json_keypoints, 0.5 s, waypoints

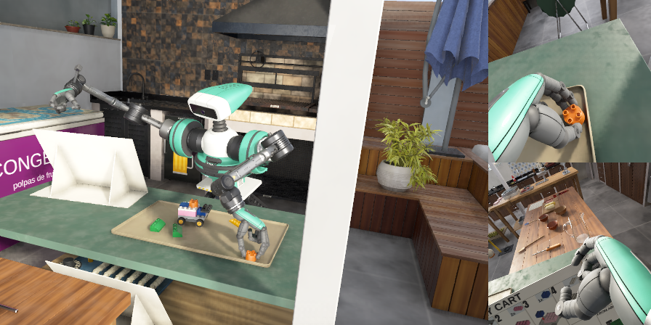R 580 -421 339, 20 80 -57, 97 -25 -1, 22, tips 16 21 106, 17 73 107, 6 44 74, -10 40 66, -22 39 59. L 619 505 24, 23 12 -97, 51 -86 1, 25, tips 15 -27 124, 24 -67 125, 6 -66 125, -10 -40 62, -21 -39 56. Base. Camera 1514 989 568, -83 -49 -25, -52 85 7
{"right": {"points": [556.5, -516.8, 407.3, 559.8, -415.8, 339.2, 600.7, -426.3, 338.7], "thumb": [16.4, 21.1, 106.3], "index": [16.7, 73.2, 107.2], "middle": [6.4, 43.5, 74.2], "ring": [-9.9, 40.4, 65.9], "little": [-21.7, 39.1, 59.5]}, "left": {"points": [590.8, 490.1, 139.8, 629.9, 485.3, 24.3, 607.3, 523.9, 23.7], "thumb": [15.2, -26.8, 123.7], "index": [24.0, -66.8, 125.3], "middle": [5.9, -66.3, 125.0], "ring": [-10.1, -40.2, 62.1], "little": [-20.7, -39.4, 55.9]}, "base": [0.0, 0.0, 0.000]}

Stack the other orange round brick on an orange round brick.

{"right": {"points": [556.5, -516.8, 407.4, 559.5, -415.8, 339.2, 601.0, -426.4, 338.7], "thumb": [16.4, 20.9, 106.3], "middle": [6.4, 43.5, 74.3], "ring": [-9.9, 40.4, 66.0], "little": [-21.5, 39.1, 58.9]}, "left": {"points": [588.8, 487.0, 156.1, 624.2, 486.7, 40.5, 610.5, 513.3, 40.1], "thumb": [16.6, -42.2, 119.6], "index": [22.9, -57.9, 123.3], "middle": [5.5, -58.4, 122.2], "ring": [-9.9, -41.1, 57.6], "little": [-20.9, -39.9, 52.3]}}
